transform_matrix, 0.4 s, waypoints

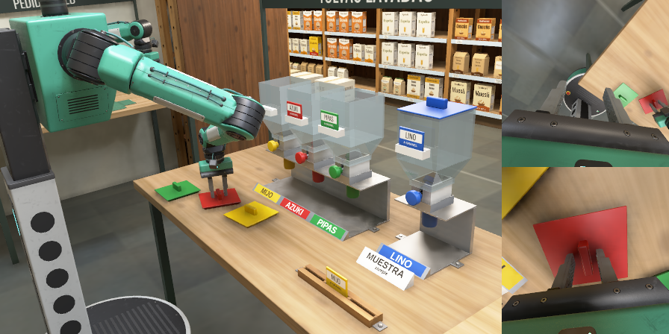R 445 -112 28, 1 0 -100, -93 36 -1, 35. L 424 360 361, 0 1 -100, 46 -89 0, 60. Base. Camera -245 -1495 710, 48 80 -36, 84 -54 -8
right matrix: -0.358 -0.934 0.005 0.445 -0.934 0.358 -0.001 -0.112 -0.001 -0.005 -1.000 0.028; gripper: 0.035
left matrix: 0.890 0.456 0.002 0.424 0.456 -0.890 0.006 0.360 0.005 -0.005 -1.000 0.361; gripper: 0.060
base: 0.000 0.000 0.000

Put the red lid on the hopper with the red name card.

right matrix: -0.357 -0.934 0.006 0.445 -0.934 0.357 0.000 -0.111 -0.002 -0.006 -1.000 0.027; gripper: 0.000
left matrix: 0.890 0.456 0.002 0.425 0.456 -0.890 0.007 0.360 0.005 -0.005 -1.000 0.361
